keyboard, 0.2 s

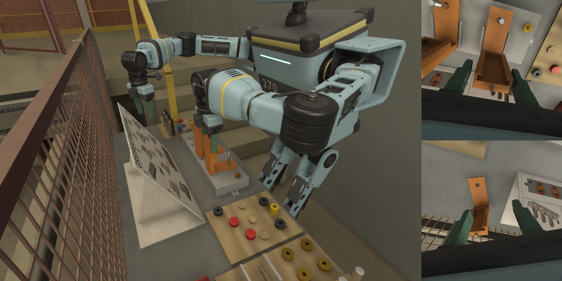R -288 377 857, 1 100 0, 78 -1 -63, 66. L -18 398 630, 1 100 0, 39 0 -92, 62. Base. Camera 546, -2 52 85, 100 4 0

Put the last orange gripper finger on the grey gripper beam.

R> a11 r3 w1 e1 L> r7
